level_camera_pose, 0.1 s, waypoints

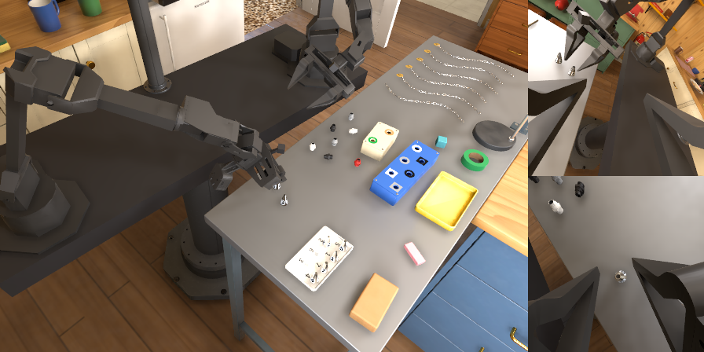R 48 672 573, 51 83 22, 39 0 -92, 38. L 100 555 717, -74 42 -52, -66 -33 68, 66. Camera 1582, 2 77 64, 100 -2 0
R512668393551583522539500408038 L525639429426542448434467568066

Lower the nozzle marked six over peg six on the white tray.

R512668393551583522539501408034 L525639429425542448434467568066
